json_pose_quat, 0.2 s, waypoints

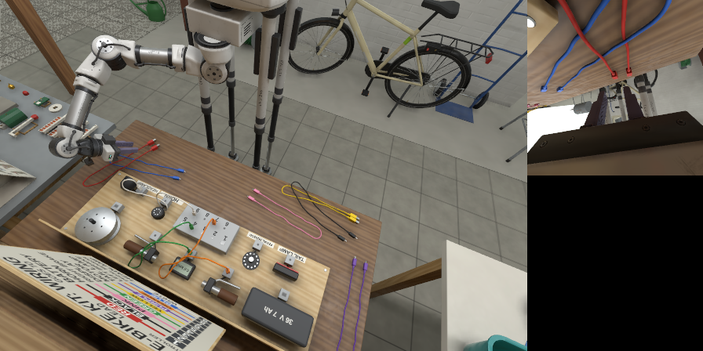R 574 -214 872, -75 32 -58, -40 -92 0, 30. Base. Camera 973 469 1658, -54 -16 -83, -40 91 9
{"arm": {"position": [0.574, -0.214, 0.872], "rotation": [0.093, -0.870, 0.182, 0.449], "gripper": 0.030}, "base": [0.000, 0.000, 0.000]}

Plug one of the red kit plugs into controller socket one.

{"arm": {"position": [0.574, -0.215, 0.871], "rotation": [0.093, -0.869, 0.182, 0.451]}}
